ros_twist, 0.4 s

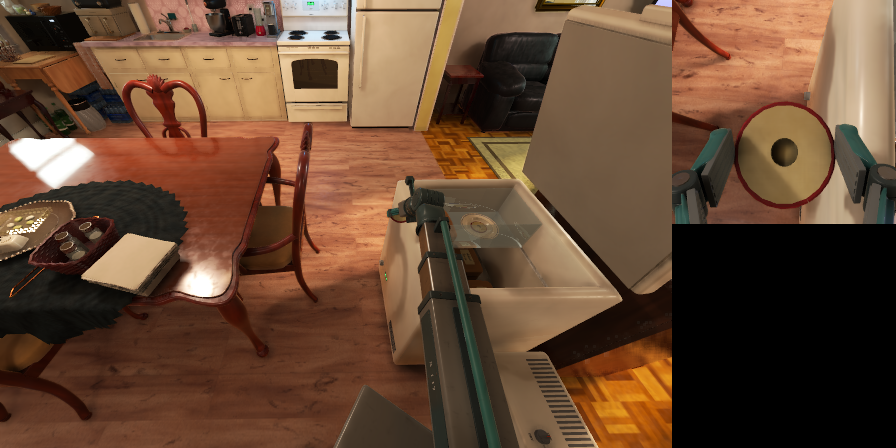R 705 361 264, 47 40 -79, 64 -76 0, 70. Base. Camera 22 213 907, 58 36 -73, 54 -84 0

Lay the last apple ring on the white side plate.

twist: {linear: {x: 0.197, y: -0.147, z: -0.004}, angular: {x: -0.01, y: 0.00, z: -0.28}}
gripper: {position: 0.068}
cmd_vel: {linear: {x: 0.000, y: 0.000}, angular: {z: 0.000}}
